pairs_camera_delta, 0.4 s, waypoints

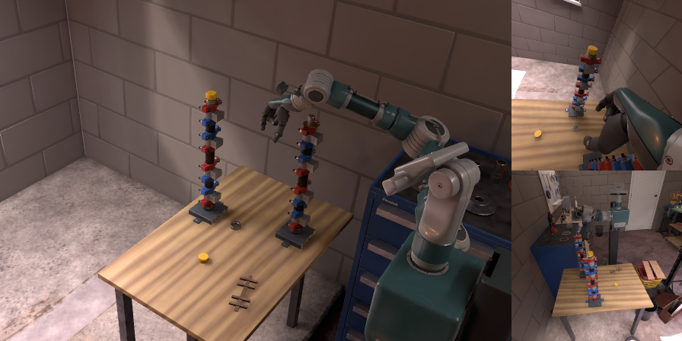R 39 -112 1628, -33 85 41, -48 -52 70, 36, tips 15 12 124, 15 81 125, 6 44 74, -10 40 66, -22 40 58. Base. Camera 1248, 6 -82 -57

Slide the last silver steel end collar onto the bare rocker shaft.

position x=-65 y=+98 z=+93 rotation rx=-2.0 ry=+15.5 rz=+12.7 grip=-1 thumb thumb_x=+0 thumb_y=+0 thumb_z=+0 index index_x=+0 index_y=+0 index_z=+0 middle middle_x=+0 middle_y=+0 middle_z=+0 ring ring_x=+0 ring_y=+0 ring_z=+0 little little_x=+0 little_y=-1 little_z=+1 | base forward=+0 left=+0 turn_left=+0.0
